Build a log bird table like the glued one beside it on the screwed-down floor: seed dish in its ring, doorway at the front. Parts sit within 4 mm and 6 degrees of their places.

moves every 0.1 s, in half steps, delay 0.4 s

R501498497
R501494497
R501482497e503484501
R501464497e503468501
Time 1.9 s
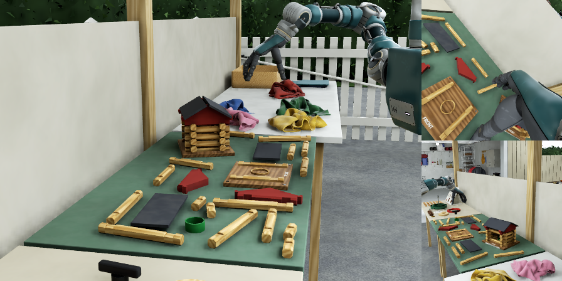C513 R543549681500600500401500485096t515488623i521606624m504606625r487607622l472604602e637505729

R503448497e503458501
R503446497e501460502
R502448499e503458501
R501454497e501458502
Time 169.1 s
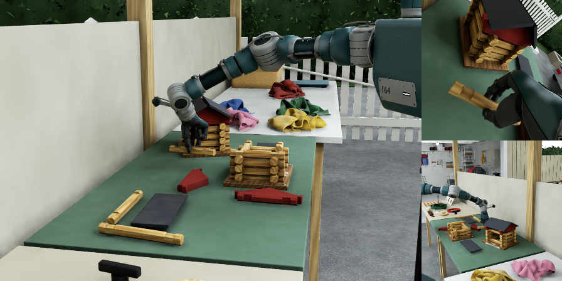C513 R483607697500600500546500589017t515529624i525560626m506562625r490540558l479540553e549524671

R631480479497482500500r500501499l500501499
R633490479499482498500e638524536
R632494480499482498500e638528523
R626498479499484498500t504521494r499502499
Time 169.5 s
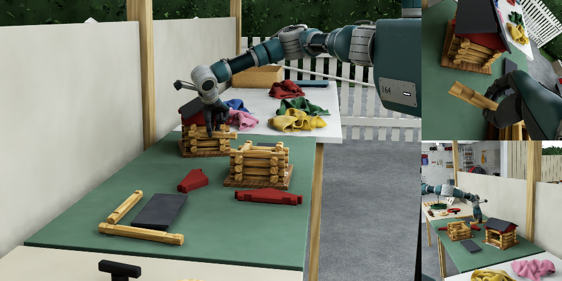C513 R505596695499600500535500594017t515529624i525560626m506562625r490541557l478541552e575522687

R617504481500488500500
R588512485500492500500
R553520491
R524518495
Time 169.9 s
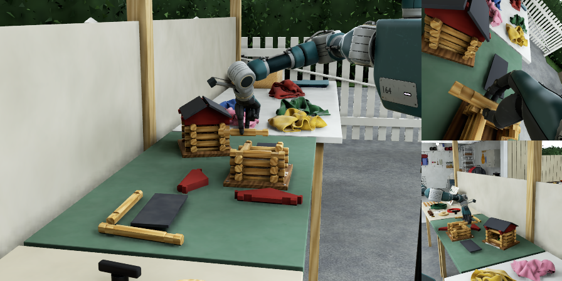C513 R531594691499600499523501597017t515529624i525560626m506562625r490542556l478542551e603527692

R506510498
R502502499
hold
hold
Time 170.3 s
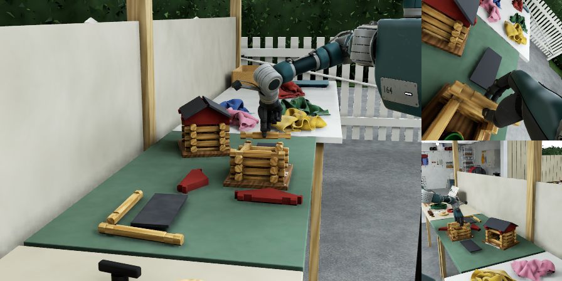C513 R544598690499600499519501598017t515529625i525560626m506562625r490543556l478542551e615526691

hold
R499500498
R496500498
hold
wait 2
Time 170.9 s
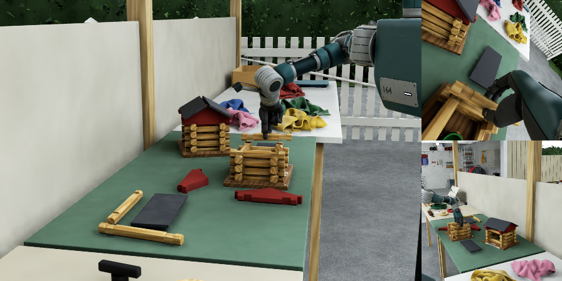C513 R544598690499600499520501598017t515529625i525560626m506562625r490543556l478542551e615526691

R502500499502502499500
R500502503503504500500
R496504505504508502500
R495504506504508502500e490510500
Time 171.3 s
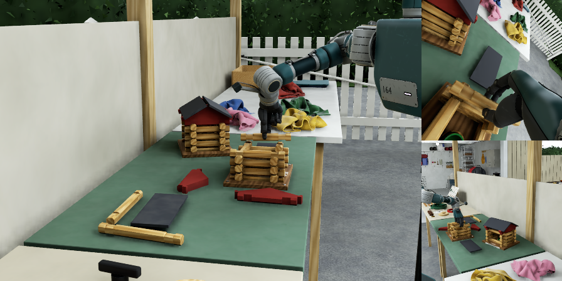C513 R543598690499600499520501598017t515529625i525560626m506562625r490543556l478542551e615526691

R494504505503506500500e487510499
R496508501e490506500
R499510498e493500500
R502512499e496498501
